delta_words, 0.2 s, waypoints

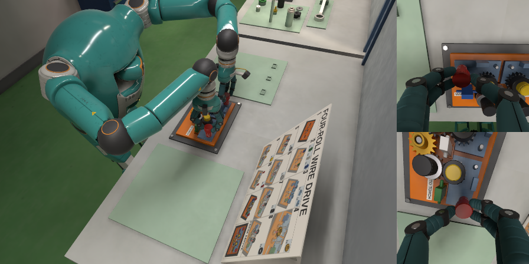R -9 712 634, 1 100 0, 99 -1 -15, 21, tips 0 -20 145, 12 18 146, -12 19 146. L 64 716 792, 0 100 0, -45 0 -89, 21, tips 0 19 146, 12 -19 146, -12 -19 146. Base. Camera 786, -4 76 65, 100 6 0

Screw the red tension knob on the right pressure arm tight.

R near 1 cw 27 close 15t500509497i500494498m500491497 L left 1 down 2 away 2 cw 28 close 14t500488496i500506498m500507498 B500499499
